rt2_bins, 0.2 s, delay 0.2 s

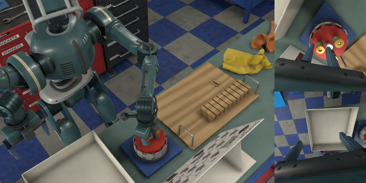R 360 -389 1187, 0 0 -100, 0 100 0, 110. L 553 -33 995, 0 0 -100, -31 95 0, 35. Base. Camera 1023 -509 2032, -49 46 -74, 73 68 -6

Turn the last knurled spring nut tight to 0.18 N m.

0 128 128 128 128 128 128 0 128 128 128 128 128 210 173 128 128 128
